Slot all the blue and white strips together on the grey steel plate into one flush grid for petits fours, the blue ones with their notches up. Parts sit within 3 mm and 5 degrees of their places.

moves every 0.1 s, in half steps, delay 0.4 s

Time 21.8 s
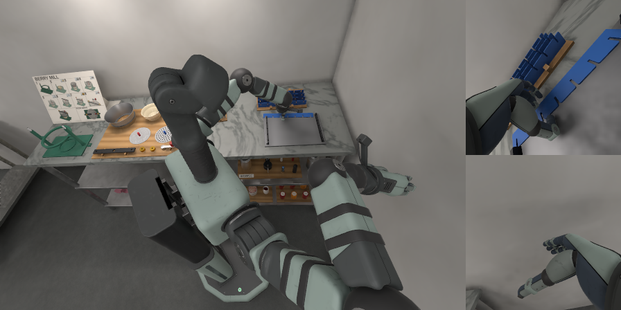C554 R586631319537566565585503448081t513490603i518589604m503590605r489590602e536589242 L544715462500600500488500401024t513486591i513436592m505463562r492466556e492621421

Lt501497500i501505500
Lt500500499i500501499
L499500498t500498499i500503498m500500499r500500499
L499502498t500497499i501504498m500500497r500500497
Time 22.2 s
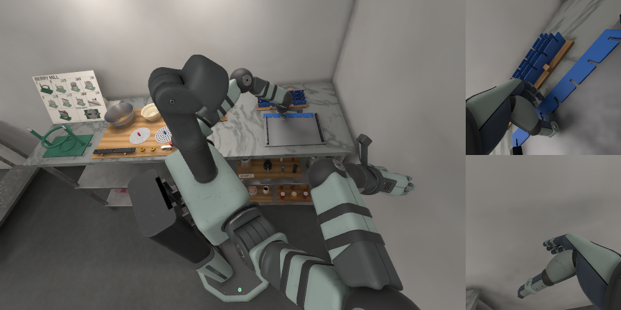C554 R586631319537566565585503448081t513490603i518589604m503590605r489590602e536589242 L544715462500600500488500401018t513483591i514442592m505463562r492466556e492621421

Lt501496499i501505499
Lm500500497
Lm500500497r500500498
Lt500497499r500500498
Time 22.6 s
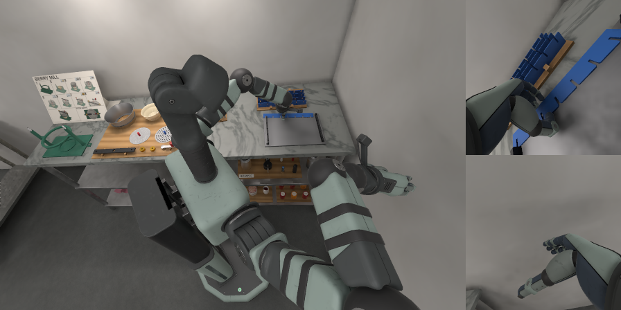C554 R585631319537566565585503448081t513490603i518589604m503590605r489590602e536589242 L544715462500600500488500401017t514482591i514442591m505463562r492466555e493621421

Lm500500497r500500498
hold
Lm500500498r500499498
hold
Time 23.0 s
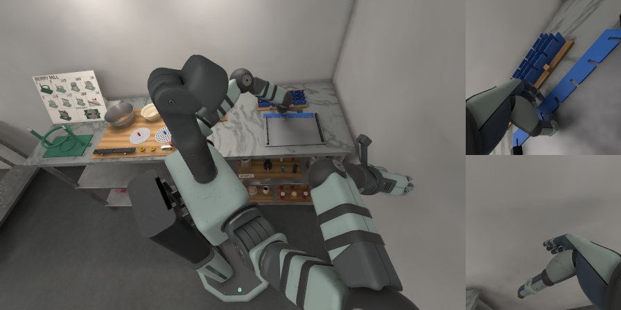C554 R585631319537566565585503448081t513490603i518589604m503590605r489590602e536589242 L544715462500600500488500401017t514482591i514442592m505463557r492466552e493621421

hold
L498494501
L500488500m500499499r500499499
L498482501
L497478499
L497476499
L496476497
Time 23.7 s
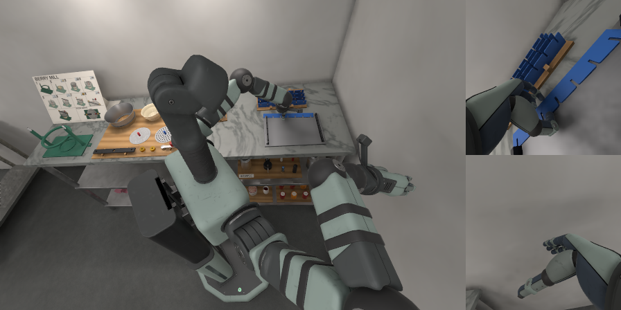C554 R585631319537566565585503448081t513490603i518589604m503590605r489590602e536589242 L544714462500600500488500401017t514482591i514442592m505463555r492465549e493621420

L497474499
L497472499
L497470499
L499468498
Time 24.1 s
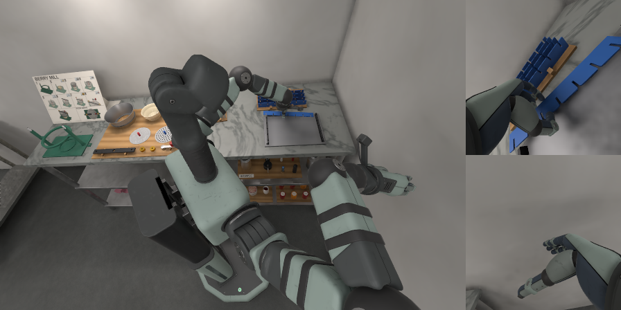C554 R585631319537566565585503448081t513490603i518589604m503590605r489590602e536589242 L544711462500600500488500401017t514482591i514442592m505462554r492464548e492618420

L499472498
L497476499
L497486499
L498492501
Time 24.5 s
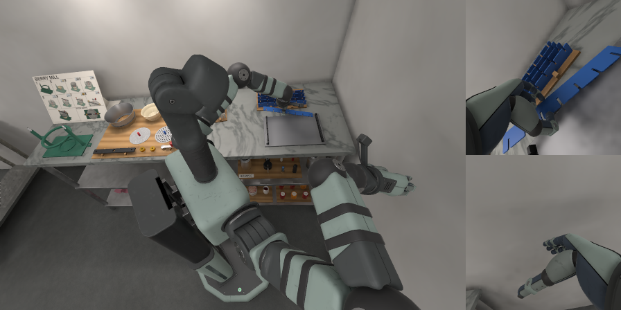C554 R586631319537566565585503448081t513490603i518589604m503590605r489590602e536589242 L544705462500600500488500401017t514482591i514442592m505462554r492464548e490614420

hold
hold
L497498499
hold
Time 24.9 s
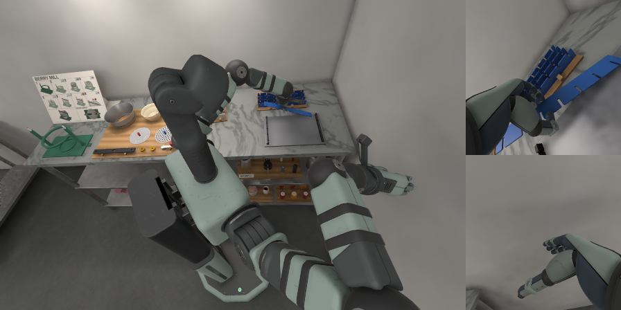C554 R585631319537566565585503448081t513490603i518589604m503590605r489590602e536589242 L544701462500600500488500401017t514482591i514442592m505462554r492464548e489612419

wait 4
L497494499
L497488499
L497478499
L497468499
L497458499
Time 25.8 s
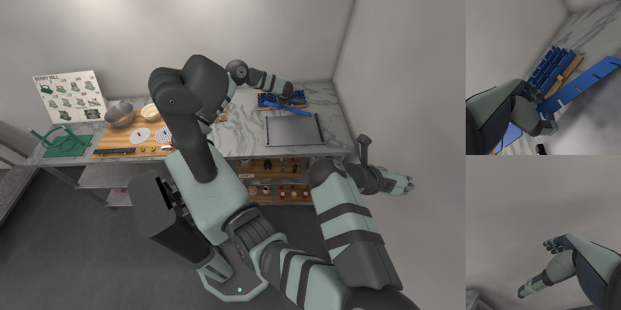C554 R586631319537566565585503448081t513490603i518589604m503590605r489590602e536589242 L544700462500600500488500401017t514482591i514442592m505462554r492464548e489611419

L497454499
L497454499
L497456499
L499454498
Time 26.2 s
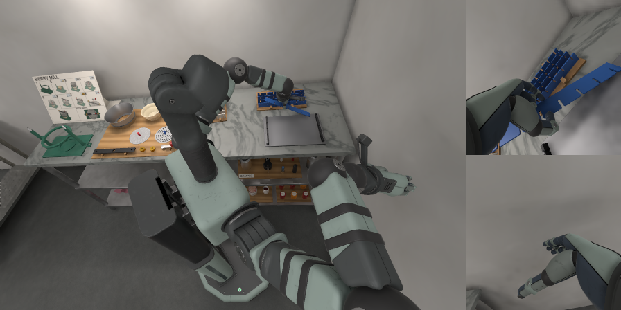C554 R586631319537566565585503448081t513490603i518589604m503590605r489590602e536589242 L544695462500600500488500401017t514482591i514442592m505462554r492464548e488609419

L499454498
L497456499
L497462499
L497472499
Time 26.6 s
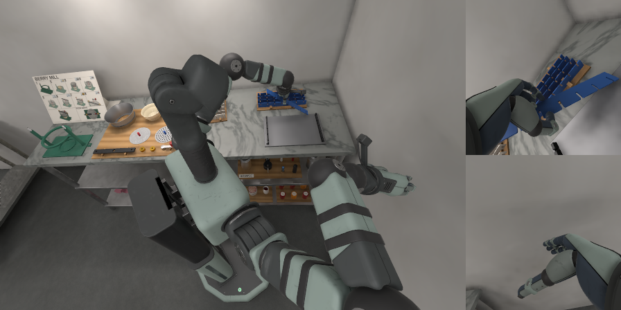C554 R585631319537566565585503448081t513490603i518589604m503590605r489590602e536589242 L544686462500600500488500401017t514482591i514442592m505462554r492464548e486604417

L497484499
L498492501
hold
hold
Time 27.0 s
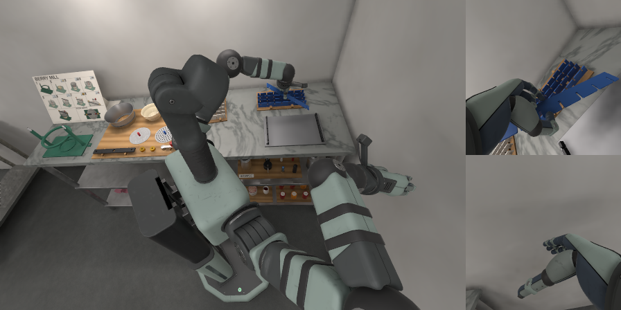C554 R585631319537566565585503448081t513490603i518589604m503590605r489590602e536589242 L544678462500600500488500401017t514482591i514442592m505462554r492464548e484600416

hold
hold
hold
hold
hold
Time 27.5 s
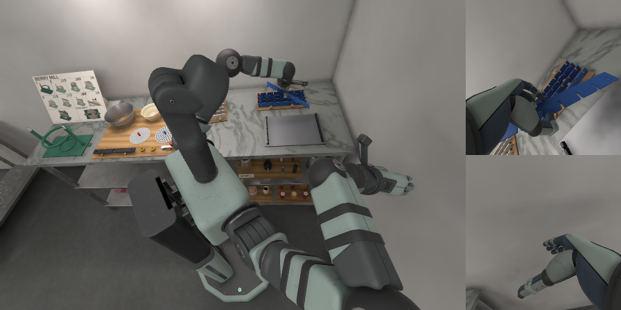C554 R586631319537566565585503448081t513490603i518589604m503590605r489590602e536589242 L544676462500600500488500401017t514482591i514442592m505462554r492464548e484599415

hold
Ri501500500r500493501
Rm501500500r500468497
Ri502500500m502500500r501447475
Rr502456458
Rr501478462
hold
Rr501499494
Rr501500495
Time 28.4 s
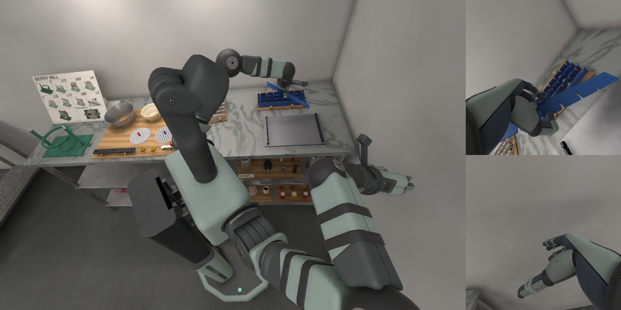C554 R586631319537566565585503448081t513490603i519589604m504590605r490555597e536589242 L544676462500600500488500401017t514482591i514442592m505462554r492464548e484599415

R495498503499498498500t500503501i500494501m500497500r500501496 L496496497499500498500
R493498508499496498500t500507501i500490501m500493500 L496490496496500497500
R486498525497490495500t500510501i500489501m500490500 L493482490489500496500
R476498550493480490500t500511500i500490500m500489500 L490476480478502495500
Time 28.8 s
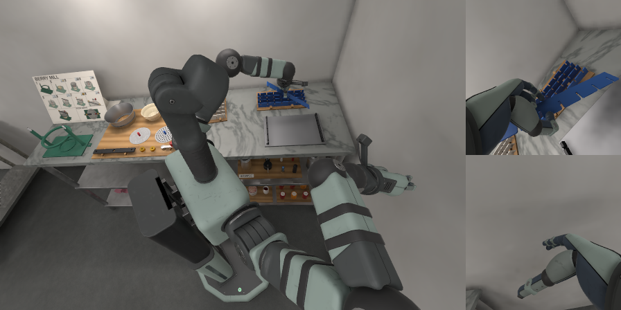C554 R586631319537566565585503448081t513489603i520589604m505590605r491533559e536589242 L544676462500600500488500401017t514482591i514442592m505462554r492464548e484599415

R467500572490472485500t500510500i500490500m500489500 L488480475471502494500
R459498585488466481500t500510500i500490500m500489500 L486490471465502493500
R457498588488464481500t500511500i500489500m500489500 L487498469462502492500
R457498590488464481500t500511500i500489500m500489500 L488502466462504492500
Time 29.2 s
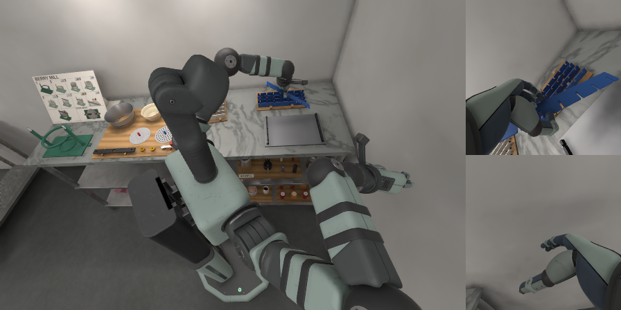C554 R584631321536566566587501451072t513496605i520579606m505583605r491534556e536588243 L544675461501600497488497401017t514482591i514442592m505462554r492464548e482598416

R459498589488464481500t500511500i500489500m500489500e515488562 L487500464463504494500
R459498589488464481500t500510500i500494500m500489500e530502561 L487500464463502494500
R460498587488464481500t500510500i500494500m500495500e532506560 L489500463462502492500
R460500587488464481500t500503500i500496500m500495500e520504559 L487504464462502492500
